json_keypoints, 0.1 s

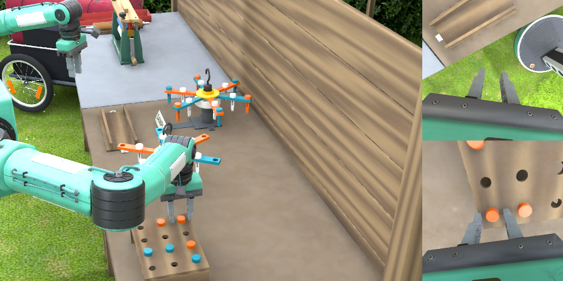R 500 -347 80, 2 1 -100, -97 23 -1, 38. L 438 342 256, 1 -1 -100, -77 -64 0, 28. Base. Camera -44 -1518 1038, 42 77 -49, 88 -47 1
{"right": {"points": [498.2, -347.8, 200.3, 528.3, -353.5, 80.8, 471.8, -340.5, 80.0]}, "left": {"points": [437.3, 343.2, 375.8, 419.9, 327.1, 255.8, 456.5, 357.8, 255.8]}, "base": [0.0, 0.0, 0.000]}

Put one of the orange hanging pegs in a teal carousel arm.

{"right": {"points": [498.3, -347.5, 200.5, 509.8, -348.9, 80.7, 490.3, -344.5, 80.4]}, "left": {"points": [437.3, 343.2, 375.8, 419.9, 327.0, 255.8, 456.5, 357.7, 255.8]}, "base": [0.0, 0.1, 0.000]}
